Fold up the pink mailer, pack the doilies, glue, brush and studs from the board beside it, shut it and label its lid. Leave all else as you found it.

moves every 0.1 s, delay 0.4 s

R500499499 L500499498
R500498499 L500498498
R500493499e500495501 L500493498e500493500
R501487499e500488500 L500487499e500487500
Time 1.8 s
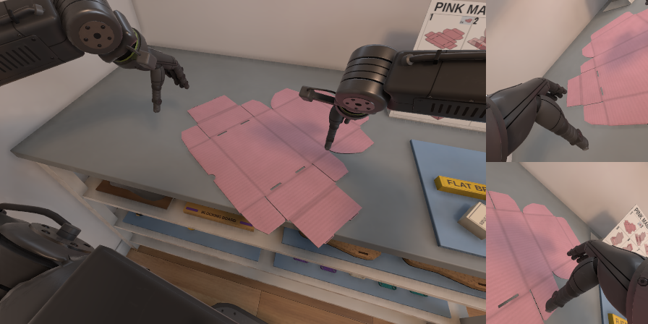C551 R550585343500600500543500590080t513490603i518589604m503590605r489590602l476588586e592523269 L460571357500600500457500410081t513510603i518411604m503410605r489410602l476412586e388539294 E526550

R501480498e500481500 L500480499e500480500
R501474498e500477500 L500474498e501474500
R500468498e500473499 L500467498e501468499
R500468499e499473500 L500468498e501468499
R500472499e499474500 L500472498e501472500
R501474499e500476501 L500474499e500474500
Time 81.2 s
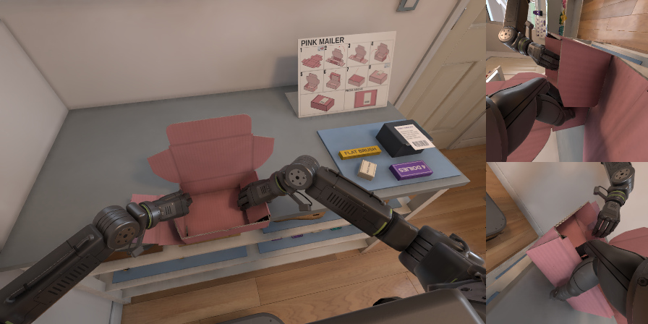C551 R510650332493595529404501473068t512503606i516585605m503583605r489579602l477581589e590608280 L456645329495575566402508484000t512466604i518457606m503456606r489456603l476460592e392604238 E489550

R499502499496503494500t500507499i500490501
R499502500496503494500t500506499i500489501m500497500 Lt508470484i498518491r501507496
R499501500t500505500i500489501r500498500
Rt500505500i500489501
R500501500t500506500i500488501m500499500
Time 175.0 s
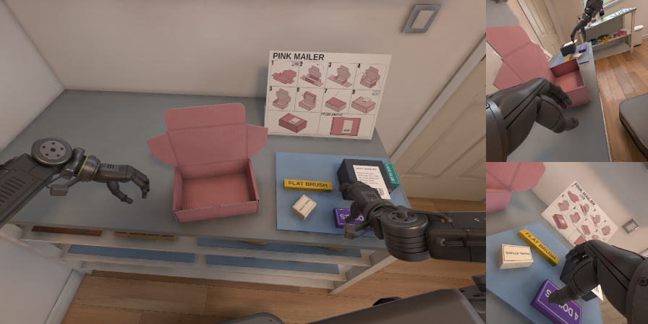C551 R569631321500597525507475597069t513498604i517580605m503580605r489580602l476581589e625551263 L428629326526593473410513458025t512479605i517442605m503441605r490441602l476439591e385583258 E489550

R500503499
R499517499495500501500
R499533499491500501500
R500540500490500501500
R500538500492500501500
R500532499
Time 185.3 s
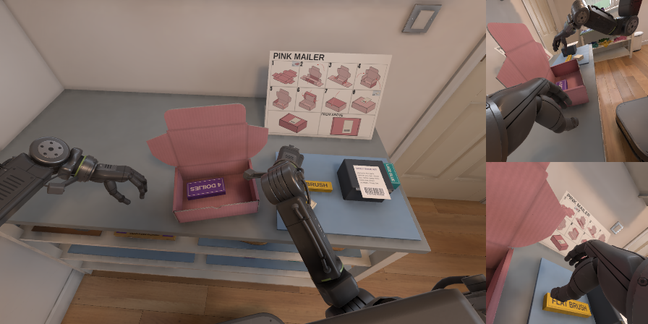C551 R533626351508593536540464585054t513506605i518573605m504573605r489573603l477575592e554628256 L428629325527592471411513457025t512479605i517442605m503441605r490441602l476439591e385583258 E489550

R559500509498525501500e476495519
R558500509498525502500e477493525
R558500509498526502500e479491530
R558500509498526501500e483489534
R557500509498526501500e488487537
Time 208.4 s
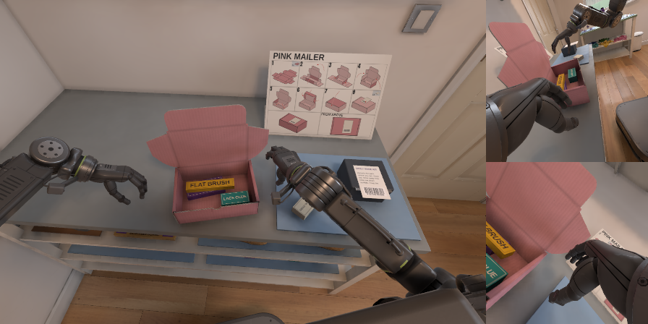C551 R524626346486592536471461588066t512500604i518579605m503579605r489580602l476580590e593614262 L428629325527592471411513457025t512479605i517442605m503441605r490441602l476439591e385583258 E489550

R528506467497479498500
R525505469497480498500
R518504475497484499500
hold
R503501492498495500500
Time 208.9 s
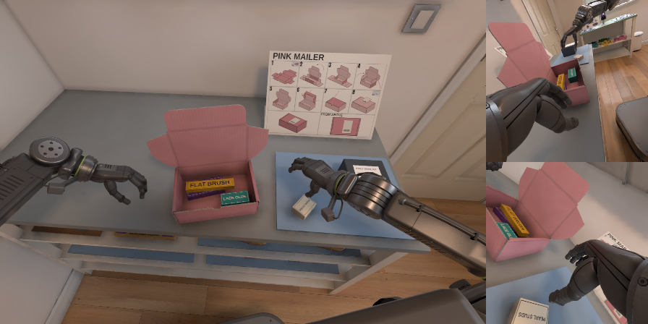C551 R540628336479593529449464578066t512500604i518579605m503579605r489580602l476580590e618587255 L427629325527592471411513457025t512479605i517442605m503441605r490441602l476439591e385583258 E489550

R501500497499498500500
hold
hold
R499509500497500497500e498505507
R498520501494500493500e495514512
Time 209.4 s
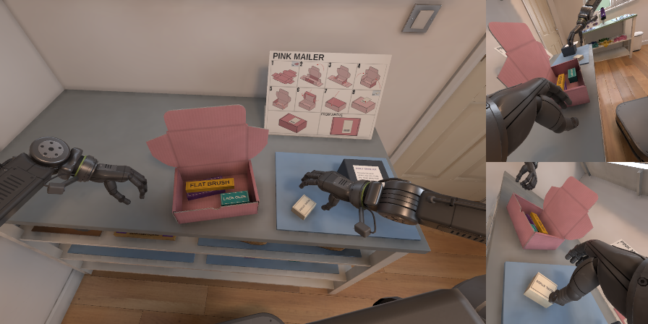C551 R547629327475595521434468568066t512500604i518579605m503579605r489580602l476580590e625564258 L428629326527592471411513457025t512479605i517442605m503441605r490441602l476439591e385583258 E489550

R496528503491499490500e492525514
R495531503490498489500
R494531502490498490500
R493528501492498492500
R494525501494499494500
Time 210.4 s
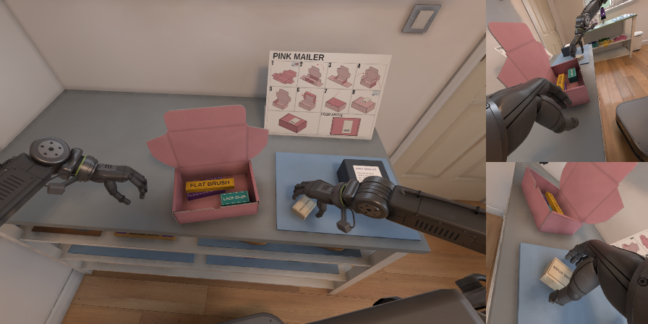C551 R545645328491599505429489569066t512500604i518579605m503579605r489580602l476580590e620579264 L428629325527592471411513457025t512479605i517442605m503441605r490441602l476439591e385583258 E489550

Rt500506500i500494500m500495500r500496500l501496502
hold
Rt500506500m500495500r500496500
Rt500506500i500495500m500495500r500496500l500495501
Rt500505500i500495500m500495500r500496500l500494501
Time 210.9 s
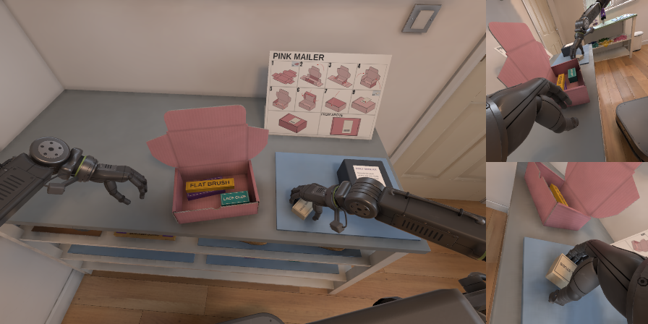C551 R545650328494600502428494570066t512500604i518578605m503579605r489580602l476580590e617584264 L428629325527592471411513457025t512479605i517442605m503441605r490441602l476439591e385583258 E489550

Rt500505500i500495500m500495500r500496500l500495500
Rt500505500i500495500m500495500r500495500l500496500
Rt500505500i500495500m500495500r500495500l500497500
Ri500495500m500495500r500495500l500496500
Rt500501500i500499500m500501500r500494500l500495500
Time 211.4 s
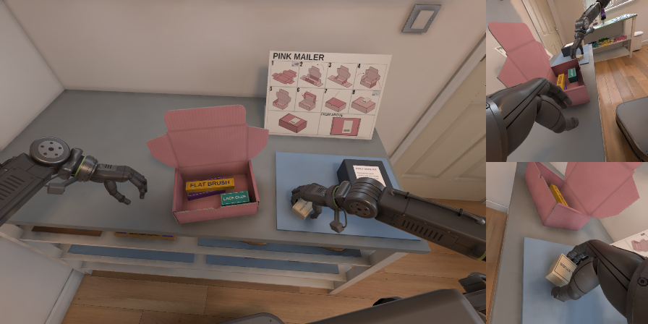C551 R545650328494600502428494570050t513508604i518570605m503571605r489573602l477572592e617584264 L428629325527592471411513457025t512479605i517442605m503441605r490441602l476439591e385583258 E489550

Rt500507500i500497500m500499500r500494500
Rt501515498i500494499m500498499l500501500
Rt501520497i500491499m500495499r500498499l500501500
Rm500496499r500497499
R500493499501500501500t500520496i500490498m500495499
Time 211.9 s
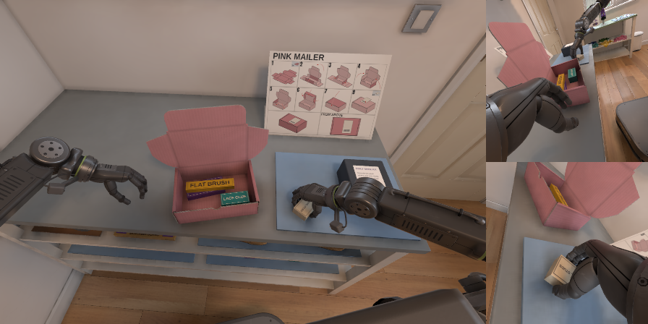C551 R545650328494600502428494570043t513510604i518566605m503567605r489565603l477565592e617584264 L428629325527592471411513457025t512479605i517442605m503441605r490441602l476439591e385583258 E489550

R501480499504500503500t500519496r501497500
R502467499507500507500
R503458498510500510500
R501454499512501513500
R498455500513503513500
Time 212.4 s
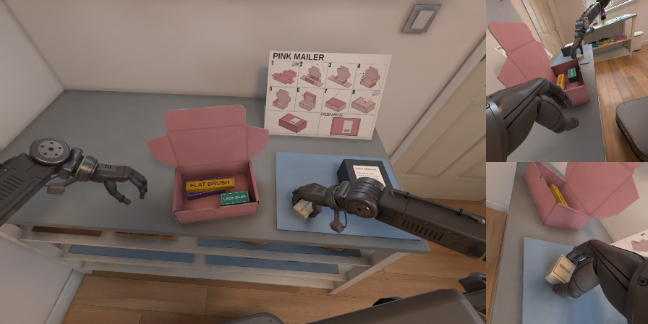C551 R545649328493600502428494570040t513513605i518565605m503566605r489565602l477566592e618584264 L428629325527592471411513457025t512479605i517442605m503441605r490441602l476439591e385583258 E489550

R494462505512506512500
R488473512509510509500
R484483519507516506500
R481491525505520503500
R477495527503522502500
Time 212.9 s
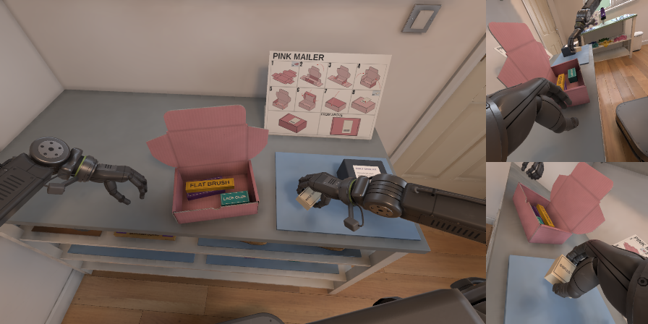C551 R545633329481597516432475569039t513513604i518565605m503566605r490565603l477566592e623569262 L427629325527592471411513457025t512479605i517442605m503441605r490441602l476439591e385583258 E489550

R473498527502522501500
R468499522502521501500
R463500516502519501500
R457500508501518501500
R451501500500515500500
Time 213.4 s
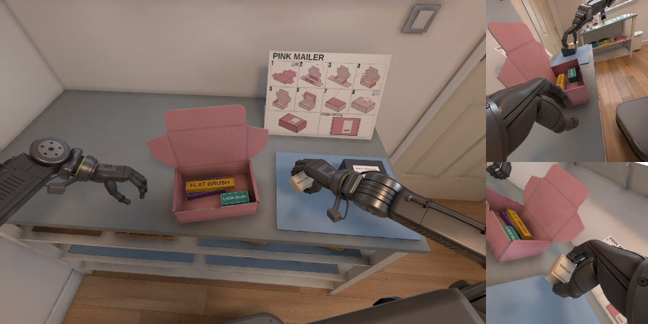C551 R539626338478593530450462578039t513513604i518565605m503566605r490565603l477566592e616589257 L427629326527592471411513457025t512479605i517442605m503441605r490441602l476439591e385583258 E489550

R445501493500513500500t499518496r500497499
R441502486500511500500
R438502481500510500500
R436503478499509500500
R444501480500507500500
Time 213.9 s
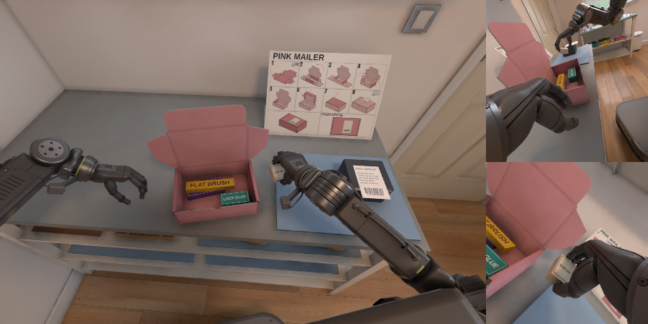C551 R524626344486592536473461588039t513513604i518565605m503566605r490565603l477566592e592615260 L428629325527592471411513457025t512479605i517442605m503441605r490441602l476439591e385583258 E489550

R464500487
R484499493500502500500
hold
hold
hold
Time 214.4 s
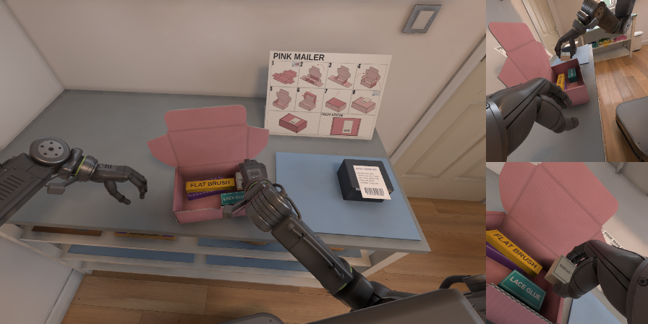C551 R499628338492592537486462591040t513513604i518565605m503566605r490565602l477566592e563627259 L428629325527592471411513457025t512479605i517442605m503441605r490441602l476439591e386583258 E489550

R501515500495500500500
R501530501490500499500
R501536501487500498500
R501532501487500498500t499517497i499491499r500498500
R501525501488500498500
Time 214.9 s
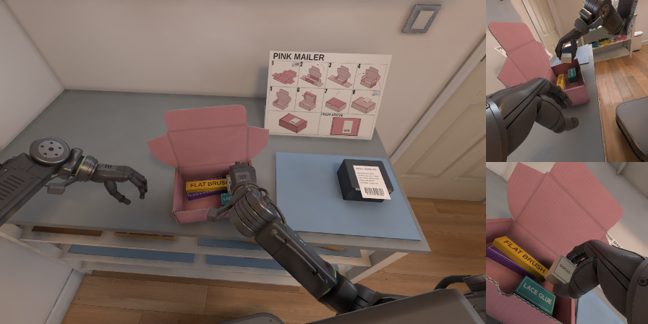C551 R495628336492592538488462592040t513513604i518565605m503566605r490565602l477566592e558627258 L428629325527592471411513457025t512479605i517442605m503441605r490441602l476439591e385583258 E489550

R501519501489500499500t499512498i500493499m500497499
R501512500t500504500i500498500m500499500r500499500
R501506499496500500500t501500500i501500500m500501500r501500500l500501500
Rt500499500i500501500m500501500r500501500l500502500
Rt500498500i500502500m500502500r500502500
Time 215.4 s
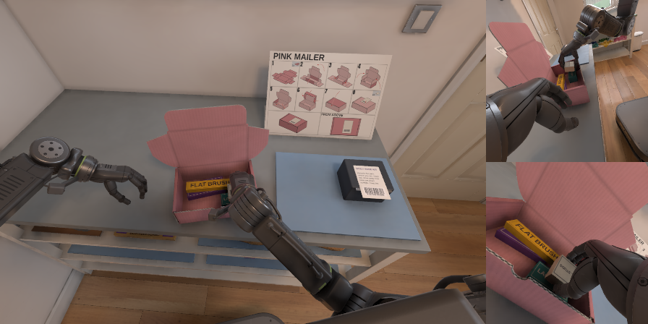C551 R495640337495597523487477596040t512513604i517565605m503566605r489566602l477566592e557627259 L428629325527592471411513457025t512479605i517442605m503441605r490441602l476439591e385583258 E489550

Rt500498500i500502500m500502500r500503500l500503500
Rt500495500i500505500m500504500r500505500l500505500
Rt500495500i500504500
Rt500495500i500502500
Rt500496500l500501500
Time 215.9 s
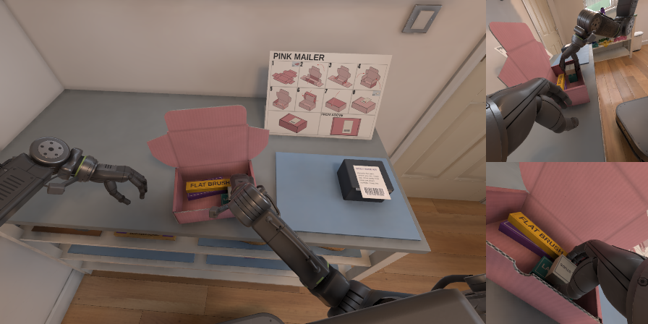C551 R495643337495599516487484598044t512511604i518568605m503568605r489568602l477568592e556627260 L428629325527592471411513457025t512479605i517442605m503441605r490441602l476439591e385583258 E489550

R501497499501500500500 L502499499501500501500
R501486498508500501500 L508499500507502503500e496493500
R501473497515500502500t500502500i500497500m500497500r500497500l500498500 L516499501513505506500e494490497
R502460497519500504500t500509500i500491500m500492500r500492500l500492500 L521498501518507508500
R505452498518500506500t500512500i500489500m500489500r500488500l500489500 L524498501520507509500
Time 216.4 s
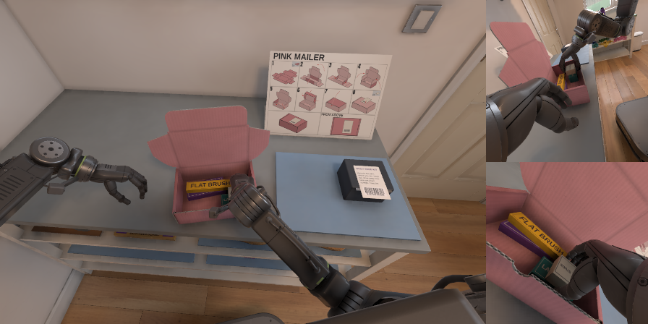C551 R495643336495599516487484598053t512506605i518571605m503571605r489572602l477574592e556627260 L428629325527592471411513457025t512479605i517442605m503441605r490441602l476439591e385583258 E489550

R512453502515501510500t500511500i500495500m500495500r500495500 L524498501521507509500
R519457506513502515500t500504500i500496500m500495500r500495500 L524499501521507509500
R524461509511503519500t500503500 L524499501521507510500
R526463510510502521500t500502500i500497500m500498500 L524499501521507510500
R525462512508501521500i500499500 L524499501521508509500
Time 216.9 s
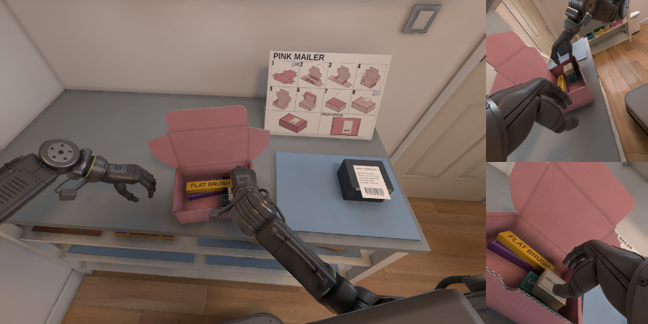C551 R495630337491593535489464593036t512514605i518562605m503563605r489563602l477564592e558628258 L434629327516598489407512466025t512479605i517442605m503441605r490441602l476439591e383581257 E489550

R523460514506498520500e525493508 L523500501521508509500
R519457518504495519500e526490522 L523500502521508509500
R516455521501491517500 L522501502521507509500
R513452525498487514500 L521503501519507508500
R509448528496484512500 L519507501517506507500
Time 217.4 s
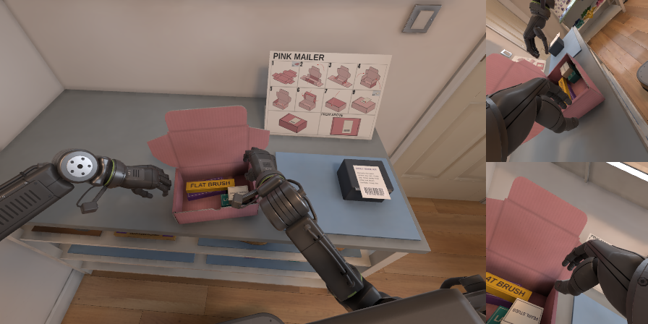C551 R504614341468582548502450587028t513519605i518559605m503560605r489560602l477562592e565627255 L443630329503598518402507480025t512479605i517442605m503441605r490441602l476439591e382581255 E489550

R506447530494482511500 L514514500513504506500
R503448531492482510500 L510521500509503504500
R494459531488486508500 L505527499
R486472529486491504500 L502529499
R485485520488495501500 L500523498
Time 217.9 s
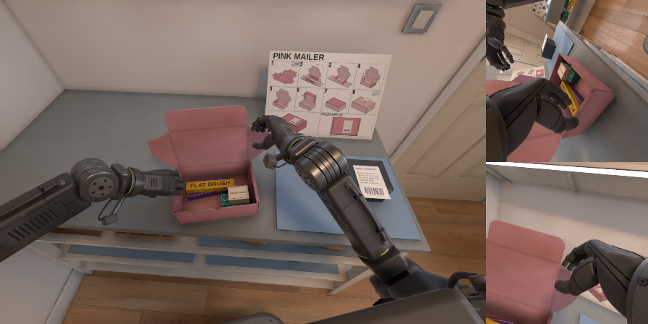C551 R508592352442572537498453588028t512519605i518560605m503560605r489560602l477562592e578617274 L451632331494589546400498490025t512479605i517442605m503441605r490441602l476439591e384584254 E489550

hold
hold
hold
L501499499
hold
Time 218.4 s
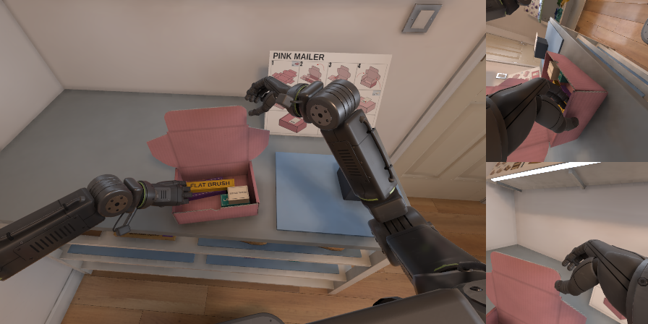C551 R505581362434573518488466593028t512519605i518560605m503560605r489560602l477562592e578607290 L452641331493587549400497492025t512479605i517442605m503441605r490441602l476439591e386588253 E489550

hold
hold
R499499499 L500499500
hold
hold
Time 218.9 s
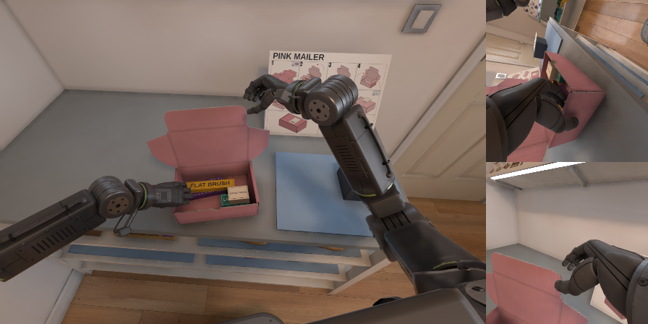C551 R504581362434573517488468594028t512519605i518560605m503560605r489560602l477562592e577607292 L452642331493587549400497492025t512479605i517442605m503441605r490441602l476439591e386588253 E489550

R500500499
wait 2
R493507499499500500500 Lt500494500i500504500m500505500r500504500l501506500
R485515499498501500500
R478522500497501500500 Lr500504500
R477523500 Lt500495500i500504500m500505500r500504500l500505500
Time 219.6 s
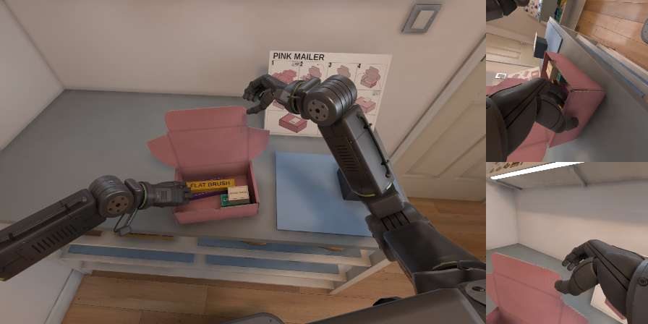C551 R504581362434573517488468594028t512519605i518560605m503560605r489560602l477562592e576607292 L452642331493587549400497492025t512479605i517442605m503441605r490441602l476439591e386588253 E489550

R484517500 Lt500500499i500504500m500505500r500504500l500504500
R492509499499500500500 Lt500501499m500505500r500504500l500504500
Lt500501500i500504500m500505500r500504500l500504500
Rt500503500i500497500m500498500r500496500l500498500 Lt500501500i500504500m500505500r500504500l500504500
Rt500505500i500495500m500495500r500494500l500495500 Li500504500m500505500r500504500l500504500
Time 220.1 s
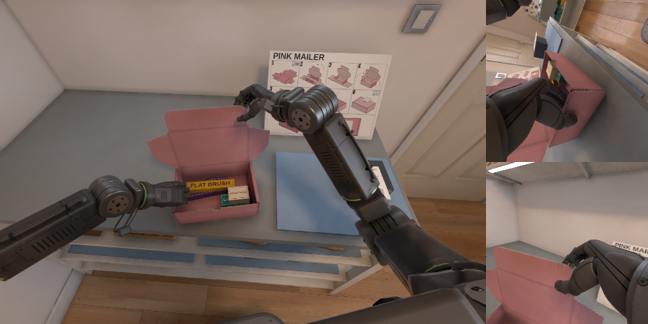C551 R497588362434573515489470595028t512519605i518560605m503560605r489560602l477562592e572609292 L452642331493587549400497492014t512474605i517447605m503448605r490446602l477447591e386588253 E489550

R500499499t500505500i500495500 Lt500501500i500504500m500505500r500505500l500505500
Rt500505500i500495500m500495500r500494500l500495500 Li500504500m500501500r500505500
Rt500505500i500495500m500495500r500494500l500495500 Li500505500r500505500
Rt500505500i500495500m500495500r500494500l500494500 Lt501496499i500501499m501502499r500506500l500504500
Rt500505500i500494500m500495500r500494500l500494500 Lt501490498i500503498m501504499
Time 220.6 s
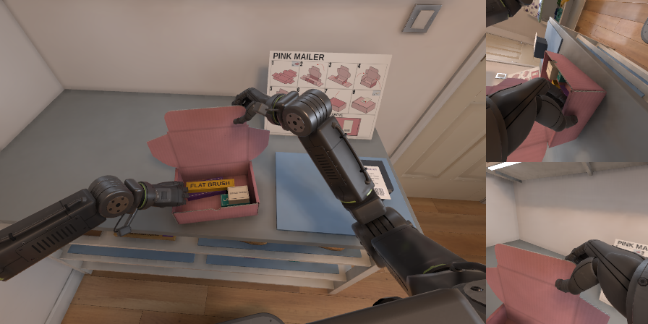C551 R496590362434574515489471595022t513522605i518556605m503557605r489556602l477559592e571610291 L452642331493587549400497492009t512475604i517453605m503455606r490452602l477453592e386588253 E489550

Rt500505500i500494500m500495500r500494500l500494500 L499500499t502484496i500505497m501505498r501502499
Rt500505500i500494500m500495500r500494500l500494500 Lt501484495i500506497r501504498
Rt500505500i500494500m500495500l500494500 Lt501484495i499507497m500506497
R501499498502500500500t500504500i500498500m500495500 Ll500501500
R501500495508501500500t500505498i499496498m500500499r500497499l500495500
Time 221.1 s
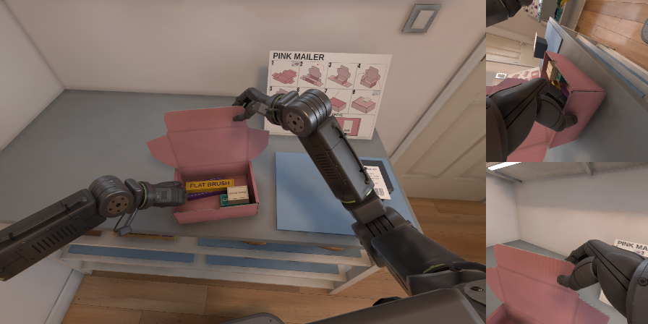C551 R495590362434574515489471595007t513529605i518549606m503550605r489547603l477551592e570610291 L452642331493587549400497492006t513475604i517455605m504456606r489458603l476459592e386588253 E489550

R501501492516501499500t501511496i499493497m500500499 Li500507498
R501501490521502499500t501516493i499490496m501498498
R501502489524502499500r501497499
R501503488525503500500i499488496l500499500
R501504488525503500500
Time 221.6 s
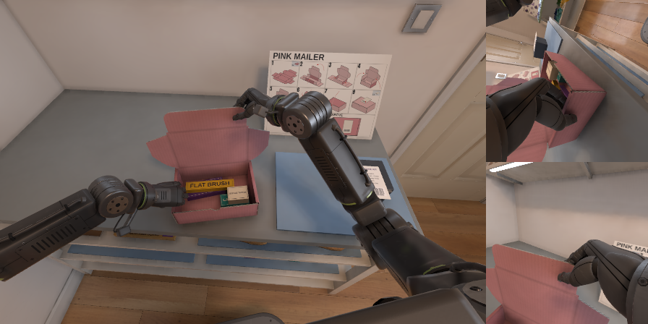C551 R496590362434573518489467594000t513532605i518546606m503545605r489542602l476543592e571610290 L452642331493587549400497492005t512474604i517456604m503456606r489457603l476460592e386588253 E489550

R501505488525503500500
R501506489525503500500
R500507489525504500500
R500509490525504500500
R500510490525504500500 Li500506497r501505497
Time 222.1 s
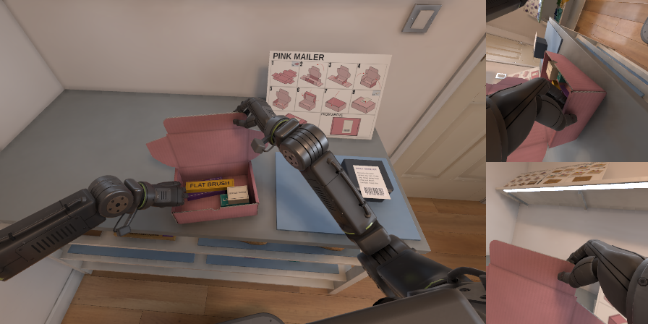C551 R496590358436562546492435576000t514533604i518546606m504543604r490540602l476541592e573619277 L452642331493587549400497492005t512474604i518456605m503456606r489457603l476460592e386588254 E489550

R500511491525505500500t497516494i499489496
R500512492525505501500
R499513492525506501500
R499515493524507501500
R499517493524508501500t497514495r501496498
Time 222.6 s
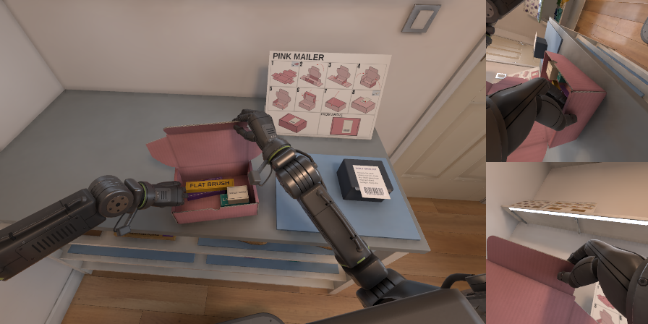C551 R496592355438544565495415552000t515533604i518545606m504544604r490541602l476541592e570624265 L452642331493587549400497492005t512474604i518456605m503457606r489458603l476460592e386588254 E489550

R499520494523508502500
R499522494522509502500t497509497i500491497r501495498
R499522495516507501500t499502499i500497499m500498499r500497499
R499520495509504501500t501498500i499500500m500499500r500498499l500501500e486499494
R500518496504502501500t501498500i499501500m500500499r500499499l500502500e498500497
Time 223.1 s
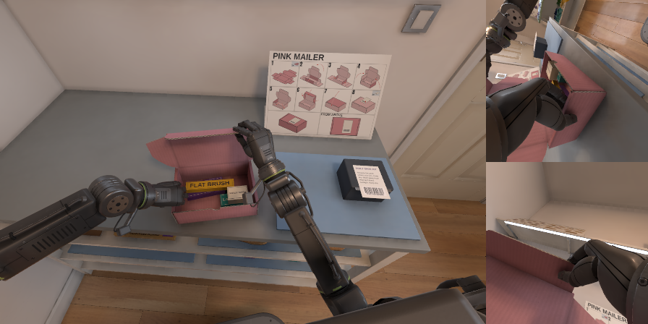C551 R497596353444517581499402520000t514535604i517546606m504545605r489543604l476541592e557628251 L452642331493587549400497492005t512474604i518456605m503457606r489458602l476460592e386588254 E489550

R500517496t501498500i500502500m500501499r501499499l500503500e502500498
R500516496501500500500t500497500i500502499m500501499r501500499l500503500 Li499505498
R500516496501500500500m500499499r501497498
R500517498t499492500i500510499m500504499r501503496l500510500
R499518501t499487500i500512498m500511499r501508495l499517500
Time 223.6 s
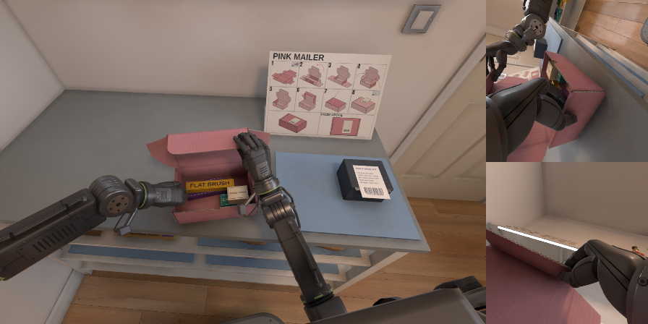C551 R497603350450500587501400501003t515533604i517549607m504549606r488550606l477542592e547629245 L452642331493587549400497492005t512474604i518456605m503457606r489458602l476460592e386588254 E489550

R499518503t499486500i500513499m500511498r501508496l500516500
R499517504t499490500i500507500m500510498r502506496l500509500
R500513503l501507499e502500505
Ri501499500
Rm500498499r500495499
